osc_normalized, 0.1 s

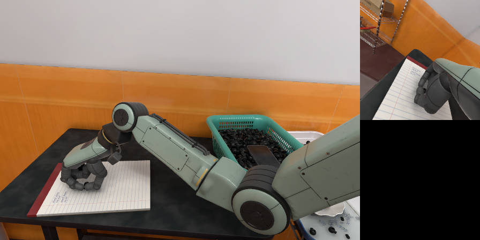R 338 624 12, 0 5 -100, -1 100 5, 0, tips 22 45 129, 25 66 131, 8 54 78, -13 51 69. Camera -137 355 470, 90 3 -43, 5 -100 5

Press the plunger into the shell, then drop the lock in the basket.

[0.008, 0.001, 0.000, 0.000, 0.000, 0.000, 1.00, 0.000, 0.000, 0.000, 0.000, 0.000, 0.000, 0.000, 0.000, 0.000, 0.000, 0.000, 0.000]
